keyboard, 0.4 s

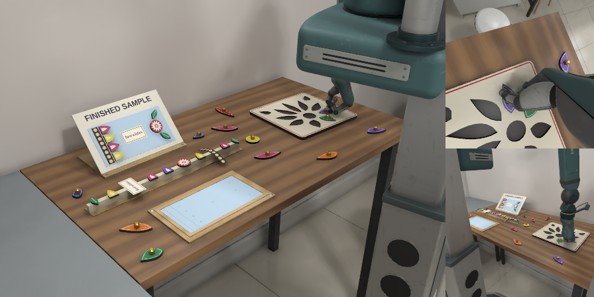R 321 653 1434, -54 80 26, 72 60 -34, 0, tips 51 46 117, 20 45 119, 5 40 64. Base. Camera 671, 0 48 88, 100 0 0

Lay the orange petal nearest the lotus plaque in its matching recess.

> r11 s1
